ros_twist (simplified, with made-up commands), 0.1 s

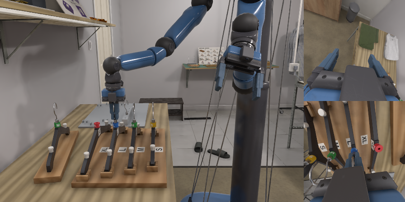R 615 55 183, 0 0 -100, 96 -30 0, 8. L 334 539 377, 40 50 -77, 91 -31 27, 94. Base. Camera 731 1122 528, -25 -93 -25, -96 26 -2

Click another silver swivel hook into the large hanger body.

right_twist: {linear: {x: -0.004, y: 0.000, z: -0.031}, angular: {x: 0.00, y: 0.00, z: 0.00}}
right_gripper: {position: 0.000}
left_twist: {linear: {x: 0.000, y: 0.000, z: 0.000}, angular: {x: 0.00, y: 0.00, z: 0.00}}
left_gripper: {position: 0.094}
cmd_vel: {linear: {x: 0.000, y: 0.000}, angular: {z: 0.00}}
